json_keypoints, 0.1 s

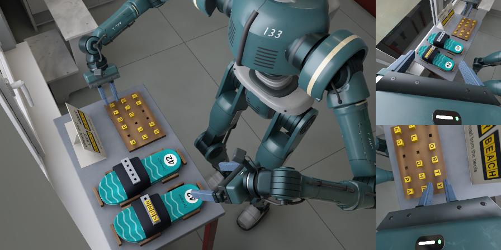R 409 -346 49, 9 50 -86, 98 -19 -1, 27. L 439 200 294, 31 -72 -62, -95 -19 -26, 110. Base. Camera 772 495 1179, -37 -43 -83, -77 64 1
{"right": {"points": [398.2, -405.8, 152.5, 385.8, -341.7, 49.1, 432.2, -350.6, 48.8]}, "left": {"points": [401.3, 286.3, 367.8, 376.9, 187.5, 276.9, 500.2, 211.8, 310.4]}, "base": [0.0, 0.0, 0.000]}

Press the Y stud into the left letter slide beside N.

{"right": {"points": [399.6, -404.0, 143.1, 387.0, -340.8, 39.2, 433.4, -349.8, 38.9]}, "left": {"points": [401.6, 286.4, 367.8, 377.2, 187.6, 276.8, 500.4, 211.8, 310.4]}}
